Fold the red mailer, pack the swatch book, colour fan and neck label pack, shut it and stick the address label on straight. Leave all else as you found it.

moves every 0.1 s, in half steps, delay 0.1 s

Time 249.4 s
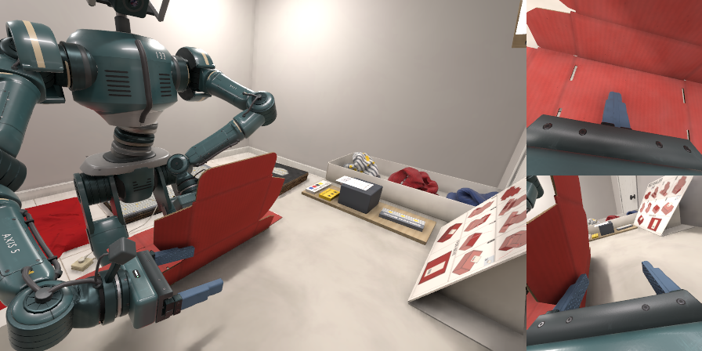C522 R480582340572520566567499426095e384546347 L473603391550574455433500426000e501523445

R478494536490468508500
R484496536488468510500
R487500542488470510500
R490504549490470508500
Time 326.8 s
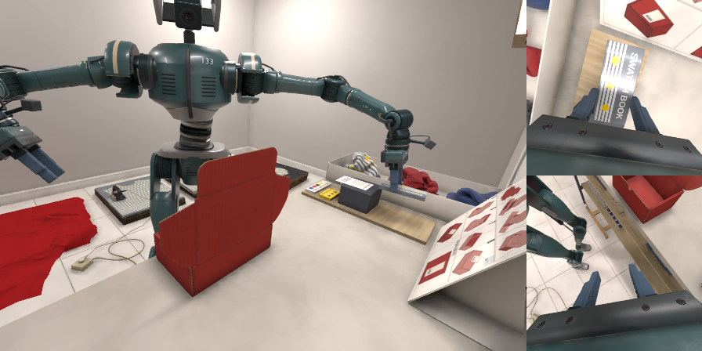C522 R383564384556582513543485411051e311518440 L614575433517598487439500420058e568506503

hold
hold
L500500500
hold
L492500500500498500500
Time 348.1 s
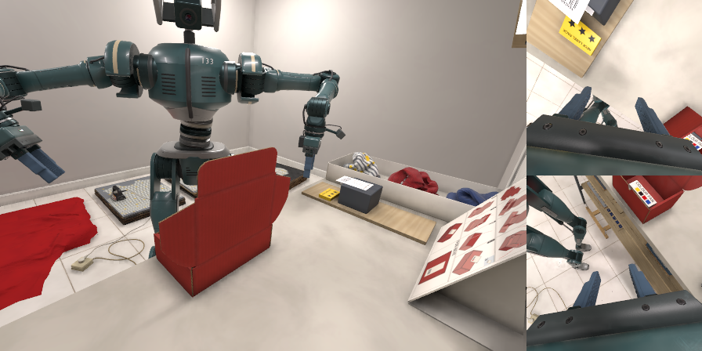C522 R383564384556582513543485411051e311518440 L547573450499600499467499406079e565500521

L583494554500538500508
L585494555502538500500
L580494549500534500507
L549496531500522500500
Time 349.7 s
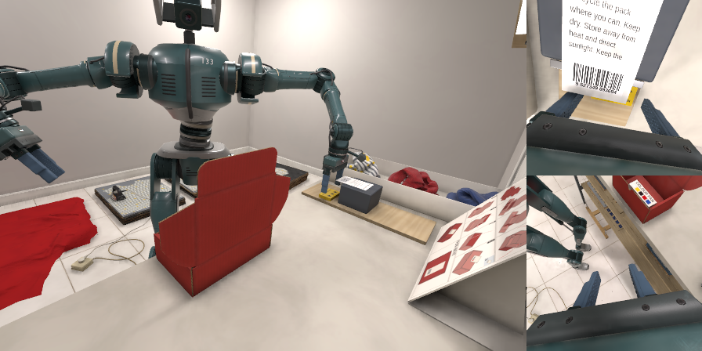C522 R383564384556582513543485411051e311518440 L572596466499600500434500425101e562499528

L500532500
L500516500
hold
hold
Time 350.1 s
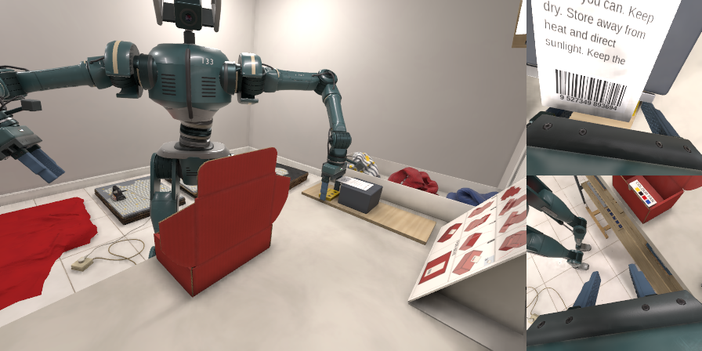C522 R383564384556582513543485411051e311518440 L572602466500600500434500425101e564500524

L500498500500500498497
L500500500500500500497
L500500500500500500497
L500500502500500500497
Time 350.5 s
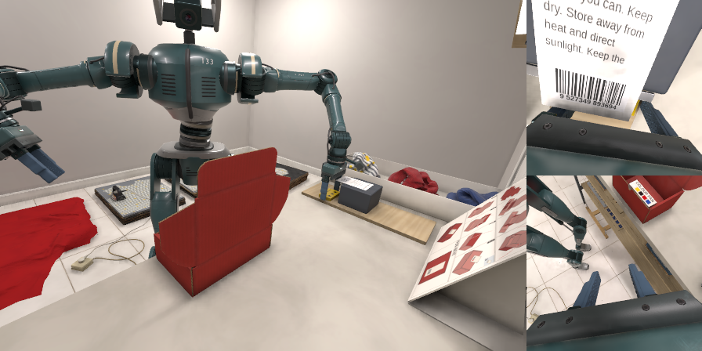C522 R383564384556582513543485411051e311518440 L572602466500600500434500425098e564500524

L500500500
L500500500500500500497
hold
L500500500500500500497
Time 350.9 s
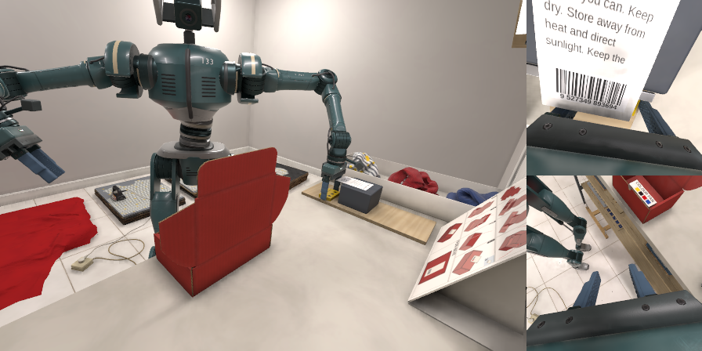C522 R383564384556582513543485411051e311518440 L572602466500600500434500425092e564500524

hold
L500500500500500500497
hold
L500500500500500500497
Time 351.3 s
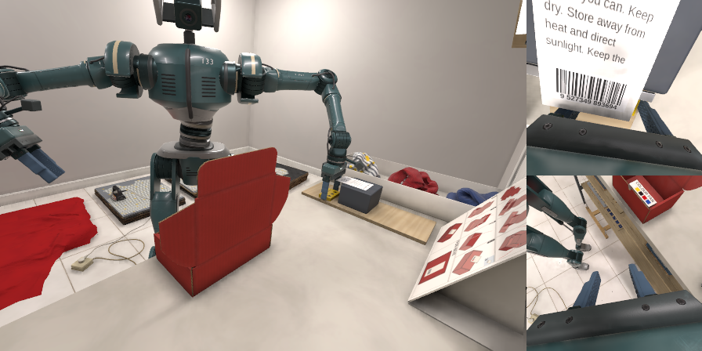C522 R383564384556582513543485411051e311518440 L572602466500600500434500425086e564500524

hold
L500500500500500500497
hold
L500500500500500500497
L500500500500500500497
L500500500500500500497
L500500500500500500497
L500500500500500500497
L500500500500500500497
L500498500500500500497
L500484500500500500497
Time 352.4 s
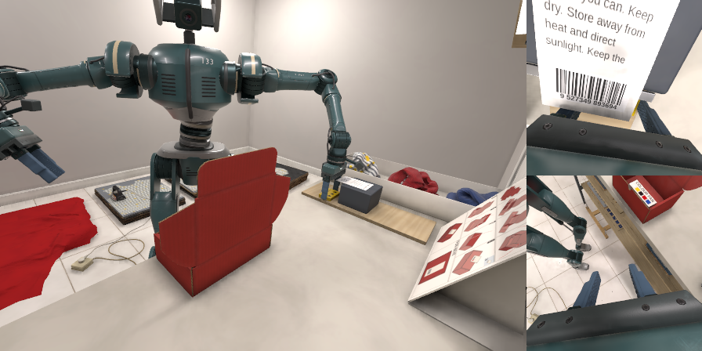C522 R383564384556582513543485411051e311518440 L572602466500600500434500425083e564500524

L499468504500500500497
L490450516500500500497
L483434525500500500497
L488422520500500500497e474482554
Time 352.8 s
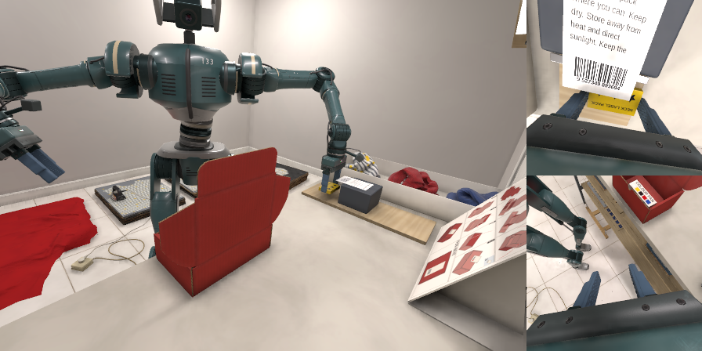C522 R383564384556582513543485411051e311518440 L571593468500600500434500425083e562498529

L494418509500500500497e476490544
L498418502500500502497e481492531
L500424500502500500497e484496527
L500452500500500500497e492498511
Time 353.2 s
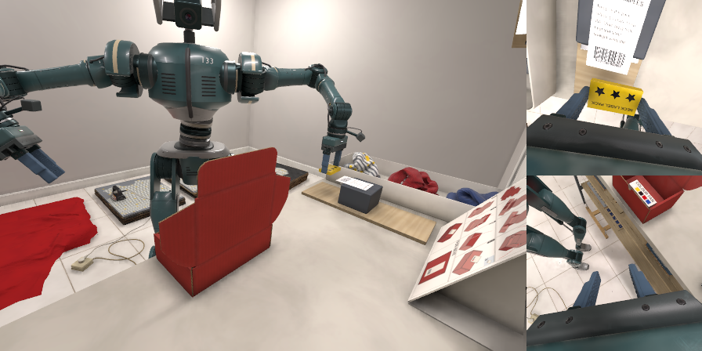C522 R383564384556582513543485411051e311518440 L570575470500600500434500425083e557495539

L500486500500500500497
L502500498500500500497
L500502500500500500497
L500500500500500500497
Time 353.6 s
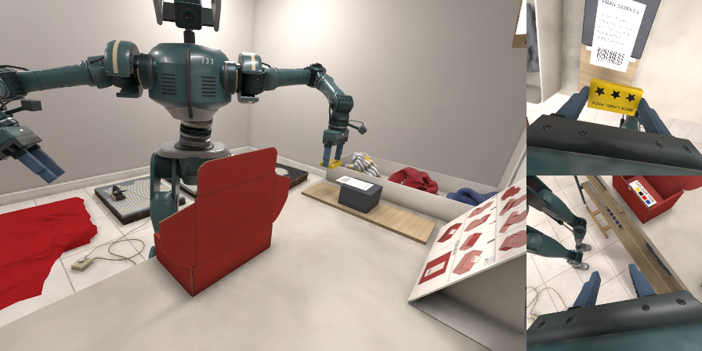C522 R383564384556582513543485411051e311518440 L570571470500600500434500425083e556494541

L500500500500500500497
L500500500500500500497
L500500500500500500497
L481502486500500500497
L445506458500500500497
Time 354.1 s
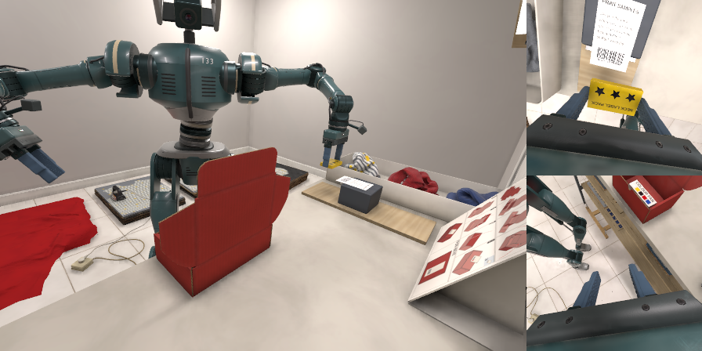C522 R383564384556582513543485411051e311518440 L569571470500600500434500425083e556494541

L423506441
L416506435
L415506437
L415508437
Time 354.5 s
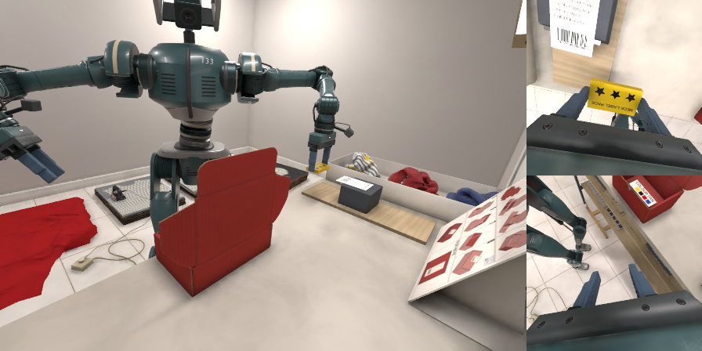C522 R383564384556582513543485411051e311518440 L552573457501600500434500425083e561497531

L415508437500502502500
L415506437
L416506435
L416506435
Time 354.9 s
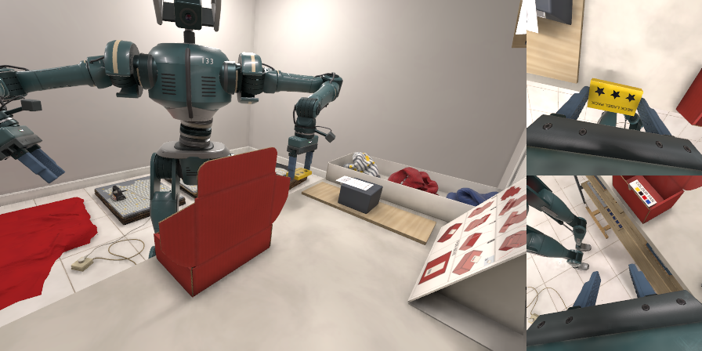C522 R383564384556582513543485411051e311518440 L534574443500600500433500425083e567503512

L416506433e497532387
L420506432e487528387
L423506429e477526387
L423508429500502500500e468522389
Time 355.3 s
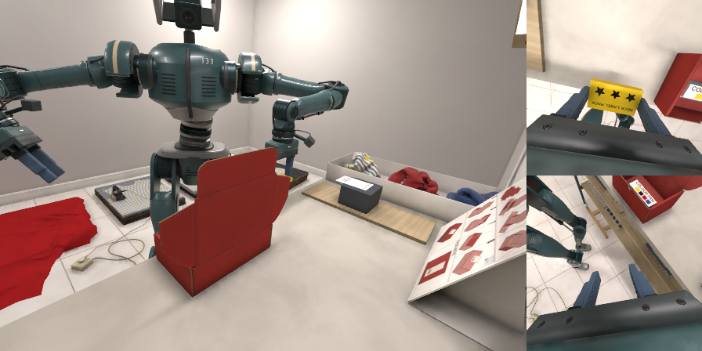C522 R383564384556582513543485411051e311518440 L518575431500600500434500425083e566511487

L426506425
L429504422498500500497
L431504420498500500497
L431506420
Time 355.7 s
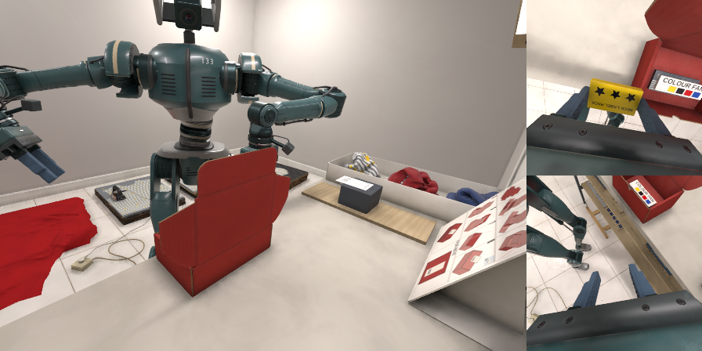C522 R383564384556582513543485411051e311518440 L499577412500600500433500426083e558516463

L431506420500502500497
L431504420498502502497
L431506420498500502497
L431508418
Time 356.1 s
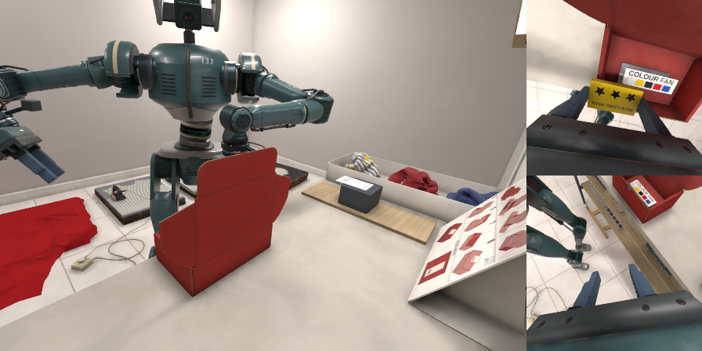C522 R383564384556582513543485411051e311518440 L484578394500600500433500426083e543518445

L450524426
L480548439498502500497
L500566459498502500497
L504570480498500500497
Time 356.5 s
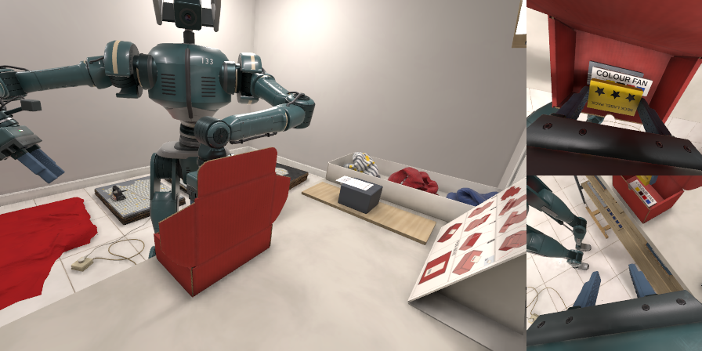C522 R383564384556582513543485411051e311518440 L475586380500600501432501426083e527521434

L505560497
L504544501
L502526500
L500512500
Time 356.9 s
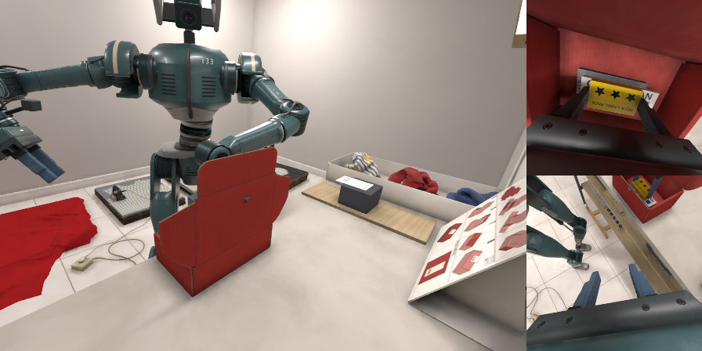C522 R383564384556582513543485411051e311518440 L476596378500600500433500426083e524527434

hold
hold
L500502502500500500516
hold
hold
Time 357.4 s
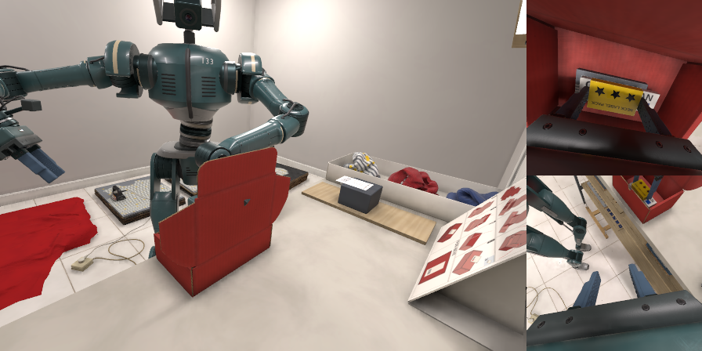C522 R383564384556582513543485411051e311518440 L476598378500600500433500426088e524527434

hold
hold
hold
R517500489506504489500 L495456497
R534502476515508479500 L487412495
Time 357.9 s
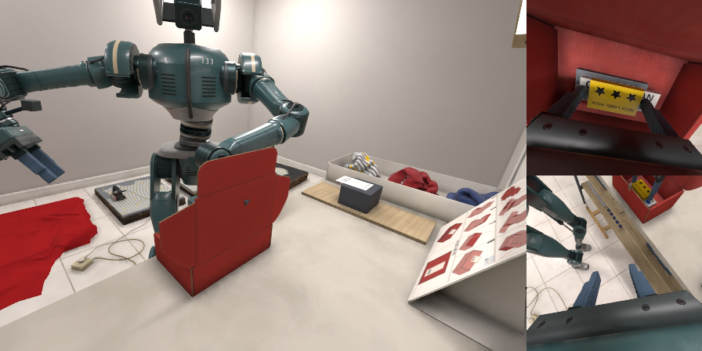C522 R383564384556582513543485411051e311518440 L476598378500600500433500426099e524528434

R538504473517510477500 L480400506502498502500
R538502473515510477500 L479416520503492505497
R540500474516512475500 L492446527502480509500
R540502474516512475500 L507474526503470513492
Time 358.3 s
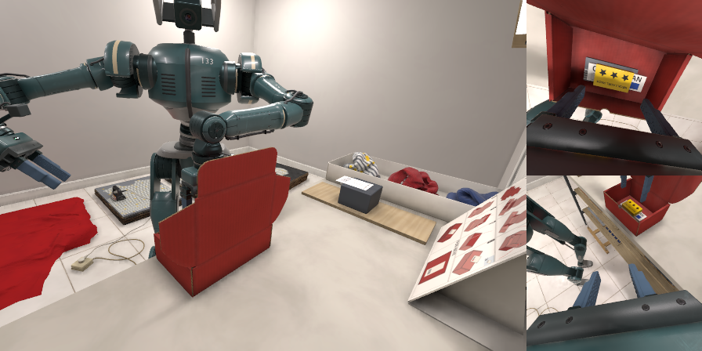C522 R390565379568571518536489407051e316524435 L473581379499600500434500425099e526519433

R539502471515510477500 L513490525505468515500
R539502471515510477500 L514494523505468517493
R538502473517510475500 L514496523505466517500
R536502477515510477500 L515498524505466515494
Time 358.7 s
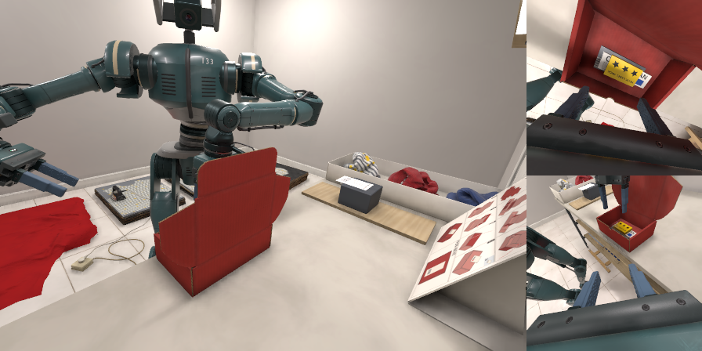C522 R400565373583553519526495403051e323531430 L474575386487599501454495411084e534520438

R521500486509508486500 L515498524505468515500
R507500495 L515498524505468515493
L515496524505466515500
L514496523505466517493
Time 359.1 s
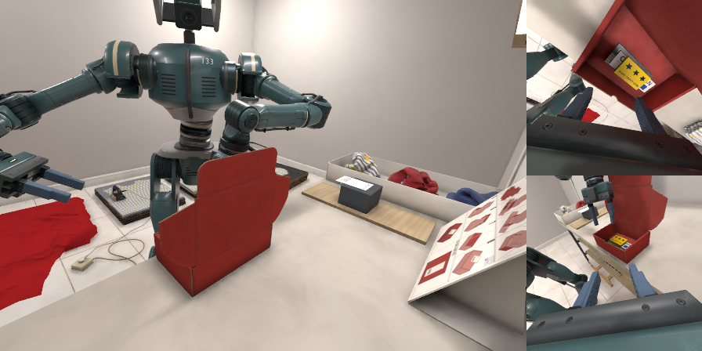C522 R405565369589542518520500402051e326535428 L478574391475597500479494402071e542522446

R500500500 L516496522505468517500
L515498524505468515487
L514496523505466515500
L514496521505470515500
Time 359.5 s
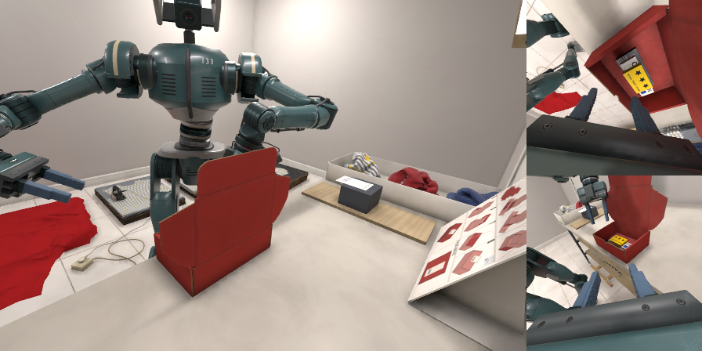C522 R405565369589542518520500402051e326535428 L481573396464593495505497400055e550524455

L510498512502482509500
hold
hold
hold
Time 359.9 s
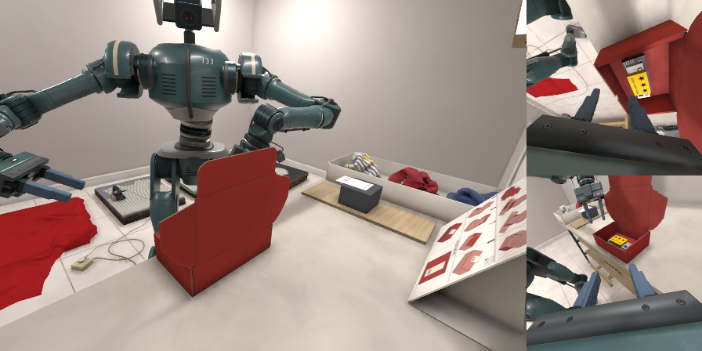C522 R405565369589542518520500402051e326535428 L483573399459591491520500402051e554525461

hold
B500499502
B502495507
B504490514
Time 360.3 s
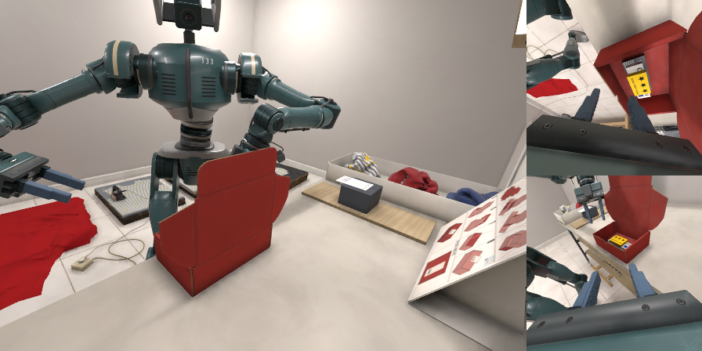C522 R405565369589542519521500402051e326535428 L483573399459591491520500402051e554525461

B505486522
B507481529
B509477535
B510473541
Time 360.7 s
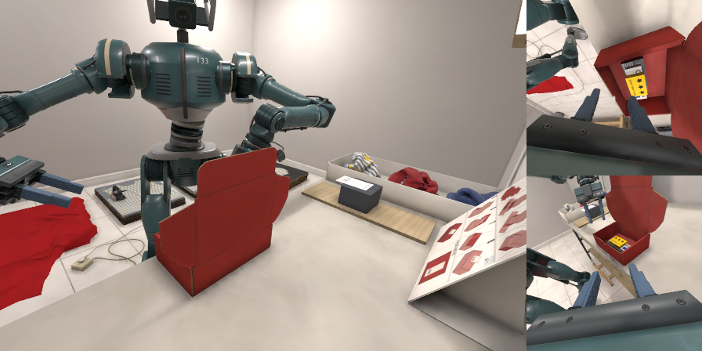C522 R408565364587542525528500404051e326535418 L484573399460591488527499404051e551525465

B511471546
B513468550
B514466552
B514465554
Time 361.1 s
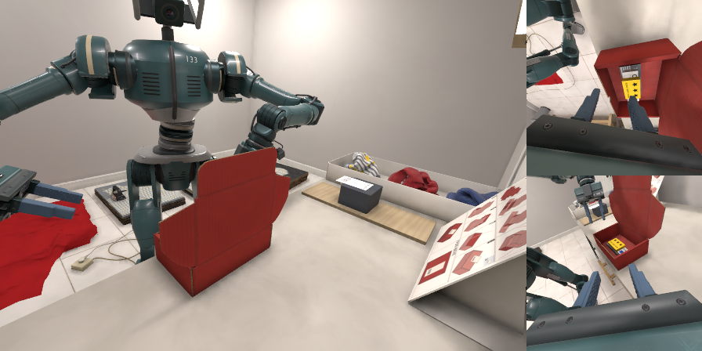C522 R417565353583542537541500409051e327535397 L487573399462591482541499409051e543525474

B514464556
B514464556
B514465554
B514467552
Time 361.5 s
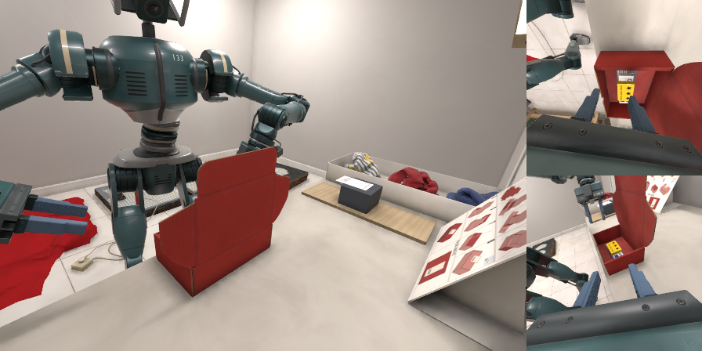C522 R428565343575542551556500417051e332535370 L489573400465591476556500417051e532525484

B513469549
B511471545
B510474540
B508478534
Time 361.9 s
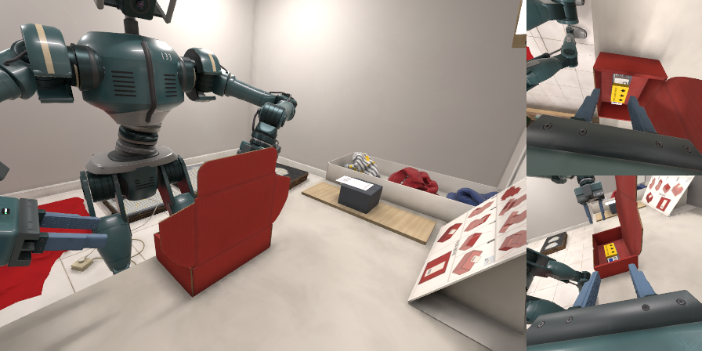C522 R439565336567542561568500426051e341535348 L491573401469591472567500426051e521525490

B507482528
B505487521
B503492514
B501496506
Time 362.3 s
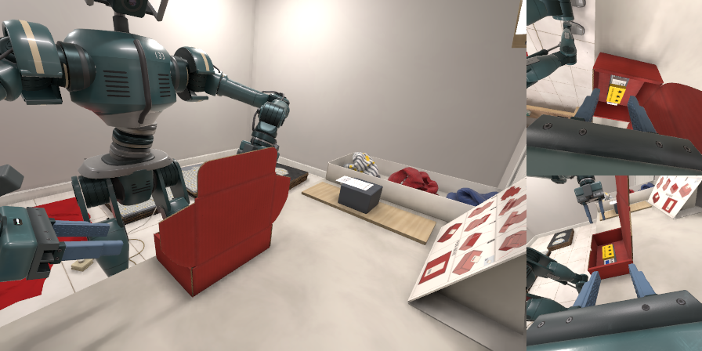C522 R445566332562542566573500432051e347535336 L492573402471591469573500431051e514525493

hold
hold
hold
R528500502 L496532501
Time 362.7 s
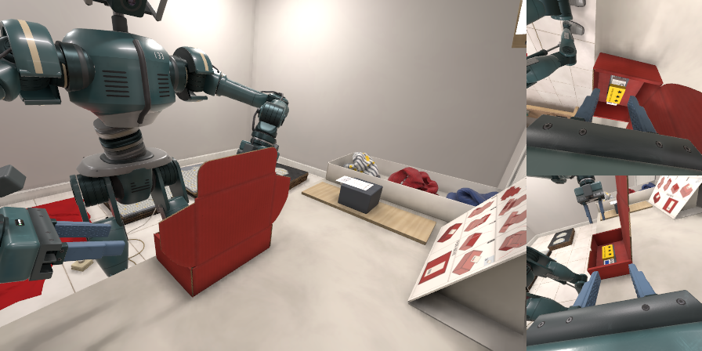C522 R446565332561542567574500432051e348535334 L492573402472591469573500432051e513525494

R557498500 L493560503
R568496479 L496560501500500502500
R564494458 L498546500
R567494455500502500500 L498534500
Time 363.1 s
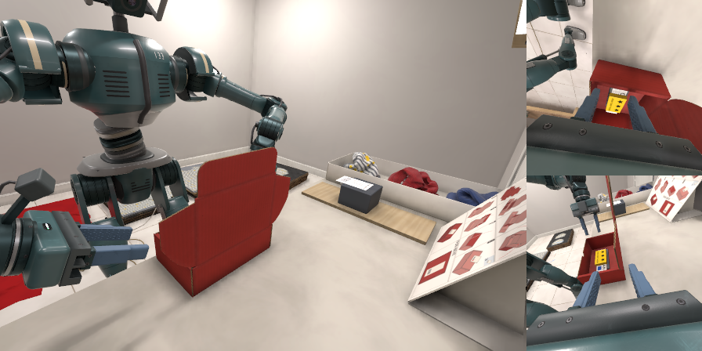C522 R457565329561542567574500432051e358536334 L491583402471590469573500432051e512529494

R572498470 L500524500
R568506506 L500516502
R560514535
R537510530
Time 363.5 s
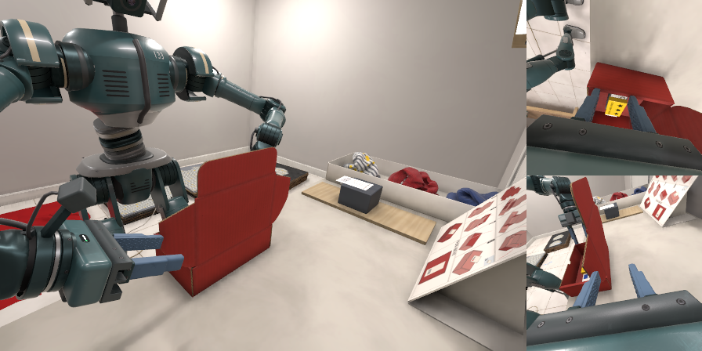C522 R472565327562542567573500432051e377535334 L491586402471590468573499432050e511530494

R512504511
hold
hold
hold
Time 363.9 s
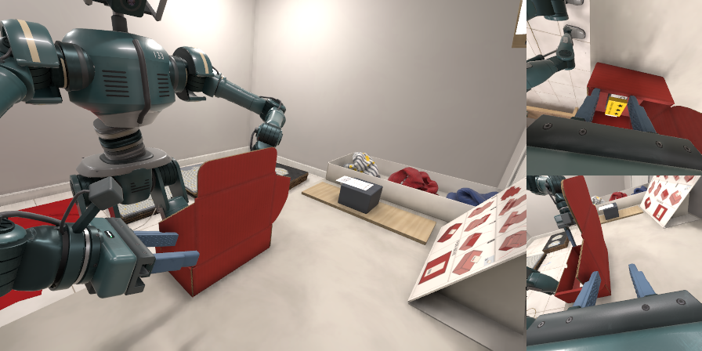C522 R475566329562542566573500432051e379536335 L491586402471590468573499432050e511530494

hold
R502502498
R503502496
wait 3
R486500519
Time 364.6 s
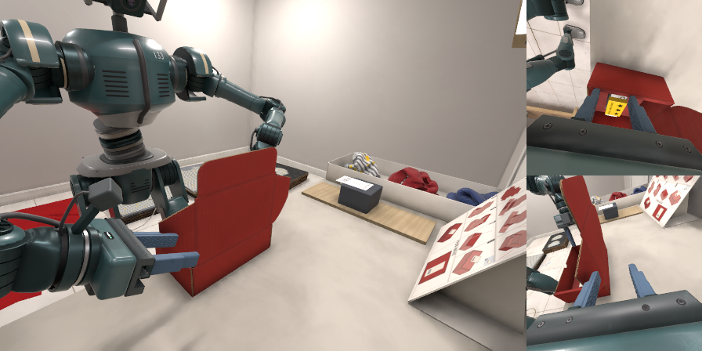C522 R475566329562542566573500432051e379536335 L491586402471590468573499432050e511530494

R469500540
R471502551
R486500558
R506500560
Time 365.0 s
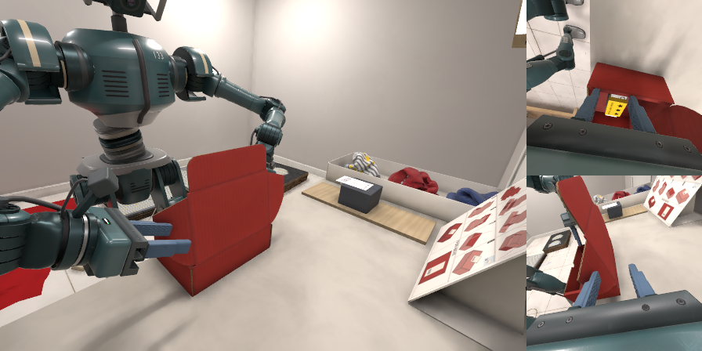C522 R469566338562542566573500431051e369538335 L491586402471590468573499432050e511530494

R522502560
R534504554
R538502543500500500491
R535502530
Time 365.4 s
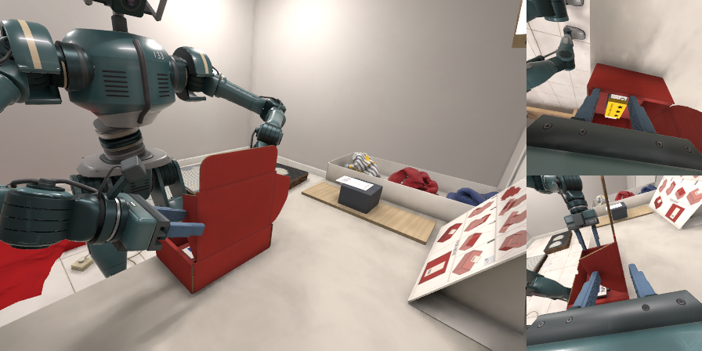C522 R473566350562542566573500432050e367541336 L491586402471590468573499432050e512530494

R529502518500500500482
R522502511
R517502508500500500490
R511502504500500500490
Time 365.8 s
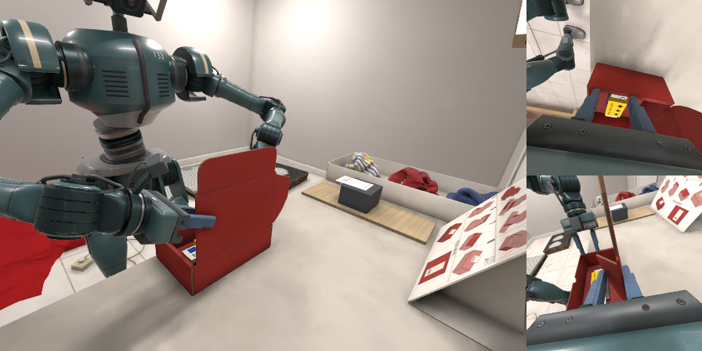C522 R479566354562542566573500432025e372541337 L491586402471590468573499432050e511530494

R509502504500500500490
hold
hold
R504502501502500500493
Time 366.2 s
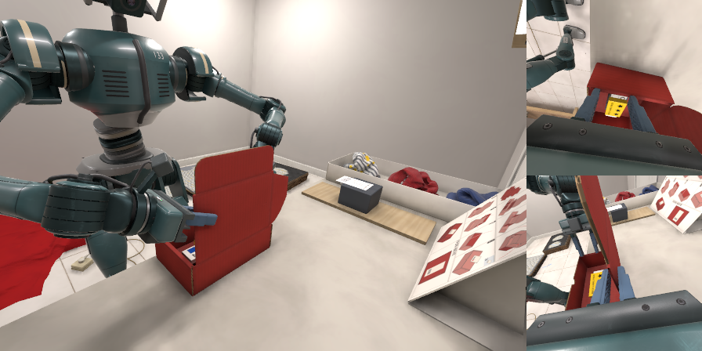C522 R480566354562542566574499432014e373541337 L491586402471590468573499432050e511530494

R504502501502500500493
R502500500500500502495
hold
R502502500502502500500
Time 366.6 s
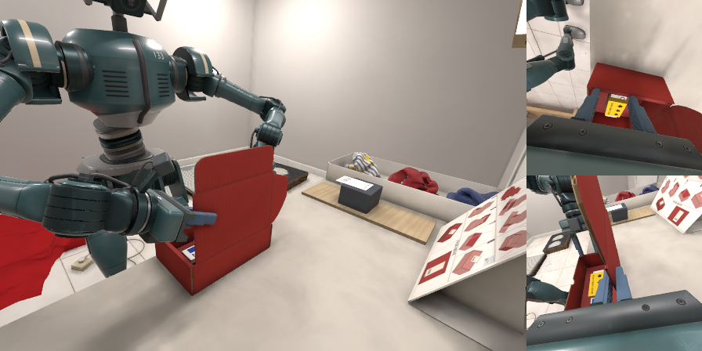C522 R480566354561543566574499433008e374541337 L491586402471590468573499432050e511530494

hold
hold
R502502502
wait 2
R502506500 L506486509
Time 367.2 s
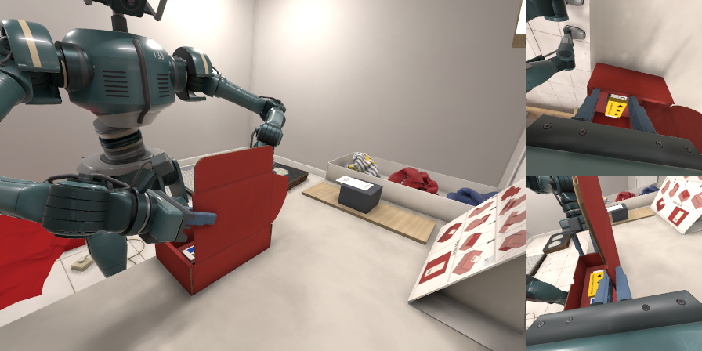C522 R480566354562542566574499433008e374541337 L491586402471590468573499431050e512530494

R502512500 L517460516
L531444517492500509500
L541448517482500517500
L545462511477500522500
